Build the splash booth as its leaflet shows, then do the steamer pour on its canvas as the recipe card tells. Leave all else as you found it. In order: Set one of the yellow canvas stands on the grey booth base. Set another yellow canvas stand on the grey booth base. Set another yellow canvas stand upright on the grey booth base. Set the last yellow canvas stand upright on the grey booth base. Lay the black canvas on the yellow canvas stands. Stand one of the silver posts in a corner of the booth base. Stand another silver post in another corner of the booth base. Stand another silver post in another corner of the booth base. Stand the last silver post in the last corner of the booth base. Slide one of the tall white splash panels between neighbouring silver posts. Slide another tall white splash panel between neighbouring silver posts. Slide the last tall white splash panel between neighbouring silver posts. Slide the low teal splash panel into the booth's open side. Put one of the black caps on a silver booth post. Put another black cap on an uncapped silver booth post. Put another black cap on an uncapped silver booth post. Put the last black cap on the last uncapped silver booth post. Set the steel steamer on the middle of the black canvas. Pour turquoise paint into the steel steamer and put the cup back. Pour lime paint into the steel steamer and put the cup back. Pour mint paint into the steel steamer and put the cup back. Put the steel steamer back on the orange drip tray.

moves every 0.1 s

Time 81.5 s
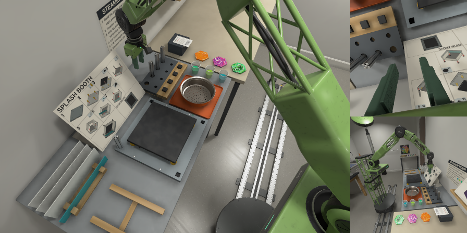C558 R460676435500600499458499409038e521539369

R515500560
R514501559
R513501554
R511501546
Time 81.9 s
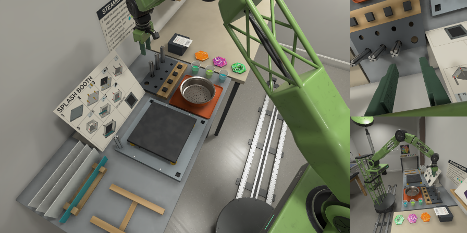C558 R466676459500600499458499409038e527550382

R508499534
R505500522
R503500511
hold
